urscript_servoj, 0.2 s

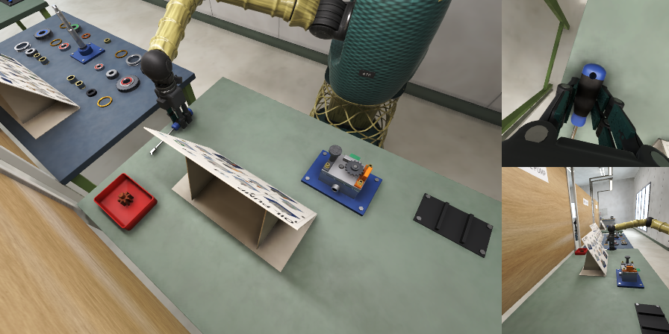R joints 141 69 38 96 -74 -85 25, 692 -579 19, 1 0 -100, 11 99 0, 32. Torso joints 406. Base. Camera 1121 -19 674, -44 -29 -85, -43 90 -8
servoj([2.4559, 1.2008, 0.6689, 1.6731, -1.2966, -1.4863, 0.4369])
rq_move(183)
set_torso([0.406])
set_base([0.000, 0.000, 0.0000])

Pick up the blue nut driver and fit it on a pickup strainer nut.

servoj([2.4582, 1.2029, 0.6759, 1.6732, -1.2964, -1.4933, 0.4377])
rq_move(255)
